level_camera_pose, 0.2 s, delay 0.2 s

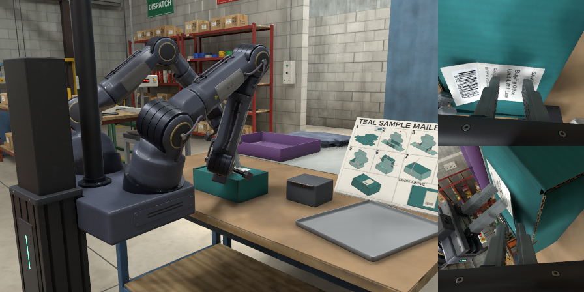R 15 335 1296, 6 32 94, -30 91 -29, 11. L 52 345 1383, 30 91 -30, 73 -1 69, 28. Base. Camera 443, 0 19 98, 100 2 0
R504584574506532594470591471011 L513586596530591470573499569028 B500500500

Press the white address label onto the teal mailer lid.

R514581558506532595470591472027 L512585595529591470573500569028
